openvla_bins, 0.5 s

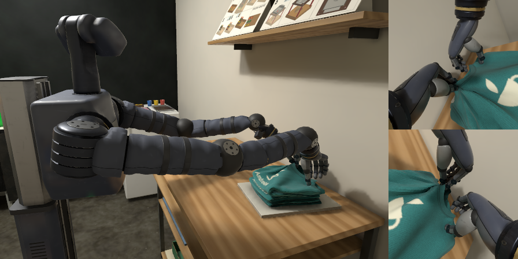R 426 179 913, 17 95 26, 58 -31 75, 42, tips 15 18 125, 21 75 126, 4 76 125, -13 75 121, -28 78 109. L 400 135 995, 32 93 18, -87 21 46, 0, tips 15 -45 125, 22 -55 127, 5 -44 124, -13 -47 122, -28 -49 109. Base. Camera 1300, -1 -97 -26

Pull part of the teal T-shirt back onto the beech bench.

128 136 130 124 126 132 113 128 128 128 128 128 128 128 128 128 128 128 128 128 128 128 128 128 128 128 128 128 0 128 128 128 128 128 128 128 128 128 128 128 128 128 128 128 128 128 128
